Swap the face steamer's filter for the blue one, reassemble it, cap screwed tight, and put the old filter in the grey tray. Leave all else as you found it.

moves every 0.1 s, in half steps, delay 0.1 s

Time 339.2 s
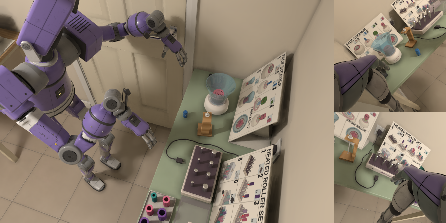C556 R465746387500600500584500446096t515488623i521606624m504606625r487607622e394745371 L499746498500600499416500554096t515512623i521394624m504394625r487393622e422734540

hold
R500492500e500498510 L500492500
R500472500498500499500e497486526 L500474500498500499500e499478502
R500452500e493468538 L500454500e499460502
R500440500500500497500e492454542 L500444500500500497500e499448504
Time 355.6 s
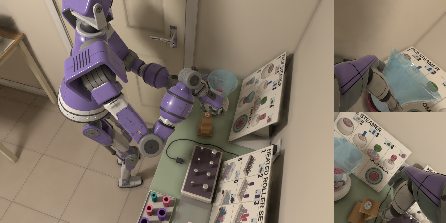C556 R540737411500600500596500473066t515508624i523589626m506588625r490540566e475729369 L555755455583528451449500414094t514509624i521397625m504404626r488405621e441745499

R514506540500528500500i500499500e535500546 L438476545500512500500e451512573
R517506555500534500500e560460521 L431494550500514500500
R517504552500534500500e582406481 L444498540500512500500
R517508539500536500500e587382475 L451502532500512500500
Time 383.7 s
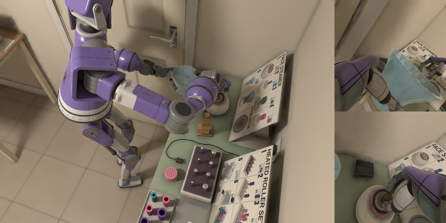C556 R556761454499600500579500562028t515525624i524568625m507569625r490540566e502694375 L513774483560528425422500437091t515508624i520398625m503405626r488405621e397745527

R500514500t500502499i500498499m500499499
R498508499t501508497i499498498m499499498r500500498
R498506499t501515495i499496498m499496497r500500497 Lt501481503m501503500
R500502500t501516495i499494498m499494498
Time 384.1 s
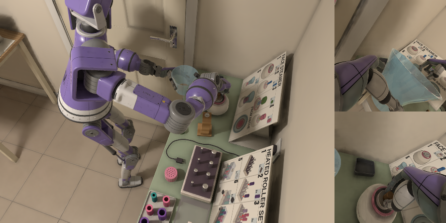C556 R556764454500600500579500562016t515531624i524561625m506562625r490540566e503694375 L513774483560528425422500437091t515508624i520398625m503405626r488405621e397745527

Rt501509498i499495499m500496499r500500497
Rt501510497m500495499r500500497
Rt501512496i499494498m500495498
R500496500t501515496i499493498m500494498r500500497
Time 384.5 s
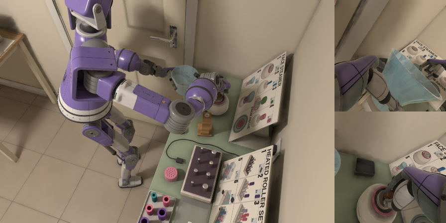C556 R556764454500600500579500561015t515532624i524561625m506562624r490540562e502695375 L513774483560528425422500437091t515508624i521398625m504404626r488405621e397745527

R500472500
R501448506t501515495m500493497r500501497
R502440535 Lt500481503
R505450571
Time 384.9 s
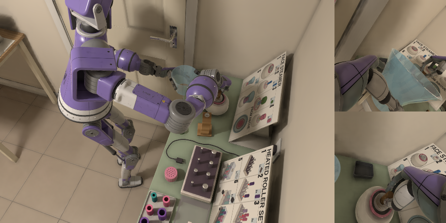C556 R556757455500600500579500561014t515533624i524561625m506562625r490541558e503692374 L513774483560528425422500437091t515508624i521398625m504404626r488405621e397745527

R506474607i498492497m500493497r500501499e531492589
R508490630e529500616
R507512634e518512628
R506528626i499493498r499501499e506522626
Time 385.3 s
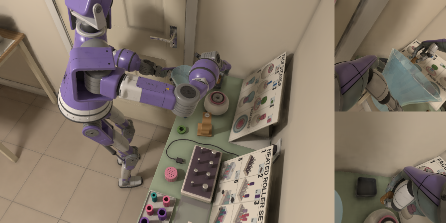C556 R557753473499600500579501562014t515533624i523561625m506562625r490542557e508691390 L513774483561528425422500437091t514508624i521398625m504404626r488405621e397745526

R504552596e494530606
R502570561
R501572527
R500564510
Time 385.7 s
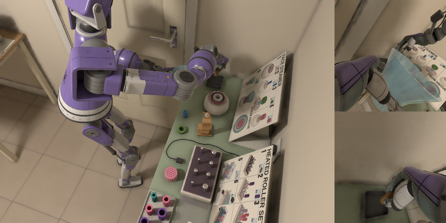C556 R558764494499600500579501561014t515533624i524561625m506562625r489543556e508696412 L513774483561528425422500437091t514508624i521398625m504404626r488405621e397745526

R502540501 Lt503481503i500510502m500504500
hold
hold
hold
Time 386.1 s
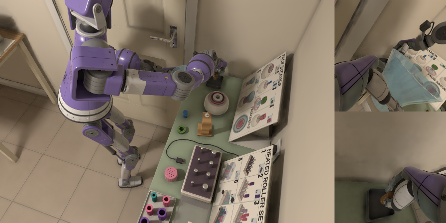C556 R558770495499600500579500562014t515533624i524561625m506562625r489543556e506701416 L513774483560528425422500437092t514509624i521398625m504405626r488405621e397745526

R500522497501500498500
R498540499t500511497i499494498m500495498
R498544499501500498500t500504499i500498499m500498499
R500530500t500499500i500501500m500501500
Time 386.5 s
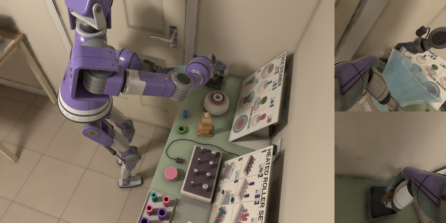C556 R558775495500600500579500562014t515533624i524561625m506562625r489543556e505703417 L513774483560528425422500437092t514509624i521398626m504405626r488405621e397745526

R500518500t500499500i500502500m500501500
Rt500498500i500502500m500502500
Rt500498500i500502500m500502500
Rt500497500i500503500m500504500
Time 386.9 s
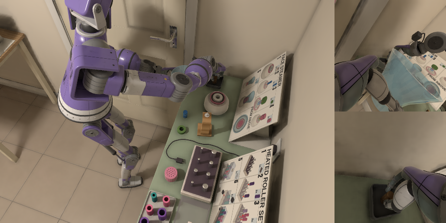C556 R558779495501600501579499562019t515530624i524563625m506564625r489543556e503706418 L513774483560528425422500437092t514509624i521398626m504405626r488405621e397745526

Rt500497500i500504500m500503500r500499502
R501496498t500497500r500499505
R501470498
R500438497r501499506e519466474
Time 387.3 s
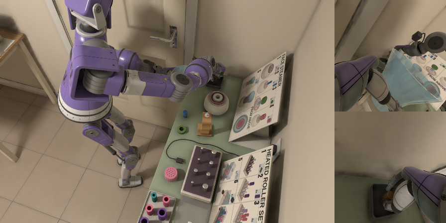C556 R558778495501600501579499561026t515527624i524567625m506568625r489542559e503706418 L513774483560528425422500437092t514509624i521398626m504405626r488405621e397745526

R492416491m500501500r501499505e524454458
R480412476500498500500t500496500i500504500m500504500r501499504e522452444
R462420451500496500500
R444438426499494502500r500500501
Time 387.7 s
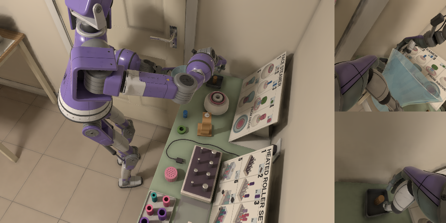C556 R556762492502600501578498562030t515524624i524570625m506570625r490541565e508698410 L513774483560528425422500437092t514509624i521398626m504405626r488405621e397745527

R426466401499492502500
R414486387499490502500
R408498382499490504500e466488367
R406502380499490504500e455484371
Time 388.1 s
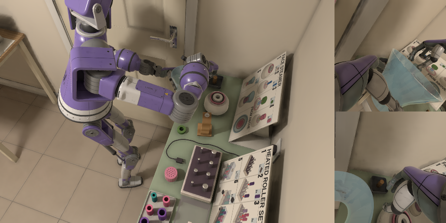C556 R543755475502600501575498566034t515523624i524572625m506572625r490541565e506694385 L513774483560528425422500437092t514509624i521398626m504405626r488405621e397745526

R408502382497490503500e443484377
R406506380497492503500e429484381
R418522395499492502500e428490401
R433544415499492502500
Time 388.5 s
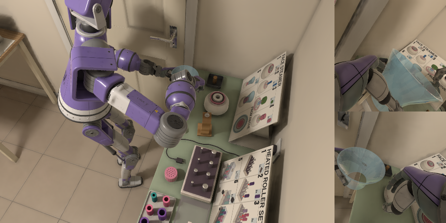C556 R522755448501600501571499570034t515522624i524572625m506572625r490541565e495691360 L513774483560528425422500437092t514509624i521398626m504405626r488405621e397745526

R457562445
R482560475
R495542493
hold
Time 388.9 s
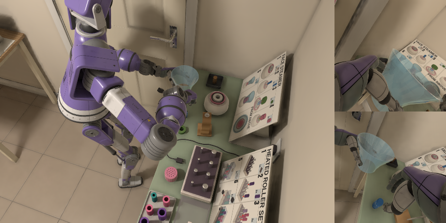C556 R514767438500600500569500573034t515522624i524572625m506572625r490541565e485693350 L513774483560528425422500437092t514509624i521398626m504405626r488405621e397745526

hold
hold
R499516502
R500532503
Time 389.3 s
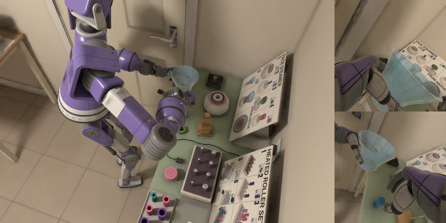C556 R514768438500600500569500573034t515522624i524572625m506572625r490541565e485694350 L513774483560528425422500437092t514509624i521398626m504405626r488405621e397745526

R499542502 Li500508502m500502500
R500540500t500502500i500498500m500498500
R500538500t500507500i500493500m500492500
R500530500t500511500i500489500m500489500
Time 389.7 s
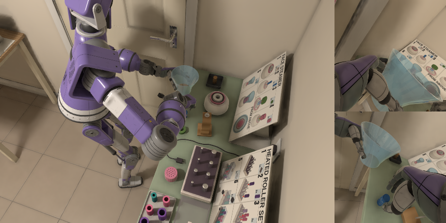C556 R514776439500600500569500573032t515523624i524571625m506570625r490541565e485698352 L513774483560528425422500437092t514509624i521399626m504405626r488405621e397745526

R500520500t500510500i500489500m500489500
R500514500t500508500i500495500m500495500
Rt501500500i499500500m500500499
Rt502507497i499497498m500498498r500500499
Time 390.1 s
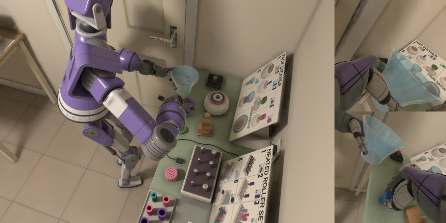C556 R514779439500600500569500573016t514531625i525562626m506561625r490541565e485700353 L513774483560528425422500437092t514509624i521399626m504405626r488405621e397745526

Rt502513495i498493497m500495497r500500497
Rt502515495i498492498m500494498
R500500500i498491498m500494498r500500497 Lt502479504
Rt501514496r500500497
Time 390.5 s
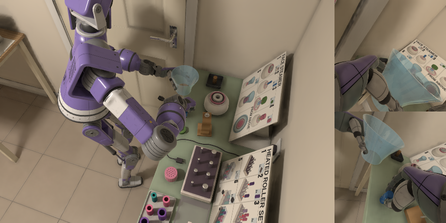C556 R514780439500600500569500573014t515532623i524562625m506561624r490541563e485701353 L513774483560528425422500437092t514509624i521399626m504405626r488405621e397745526

R500496500i499491497
R500474500r500500497
R504448501e508468491
R516428505r500501497
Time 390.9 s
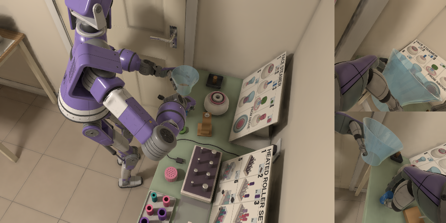C556 R514776439500600500569500573014t515532624i524562625m507560624r490541559e485700353 L513774483560528425422500437092t514508624i521398625m504404626r488405621e397745526

R531422512
R558426521
R583438531m499494498r499501499
R605454539e549472550
